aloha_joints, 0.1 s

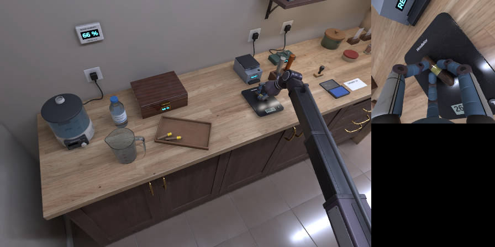R joints 23 234 234 20 -66 138, 1006 -330 951, 50 13 -86, -83 -22 -51, 20, tips 0 -18 145, 16 8 146, -17 8 146. Torso joints 682. Camera 260 486 1934, 57 -26 -78, -40 -92 1
[0.409, 0.234, 0.234, 0.352, -1.155, 2.403, 0.14, 0.000, -0.018, 0.145, 0.016, 0.008, 0.146, -0.017, 0.008, 0.146, 0.682]

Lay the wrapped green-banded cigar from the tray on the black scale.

[0.409, 0.235, 0.235, 0.351, -1.156, 2.403, 0.16, 0.000, -0.019, 0.145, 0.017, 0.008, 0.147, -0.018, 0.009, 0.146, 0.682]
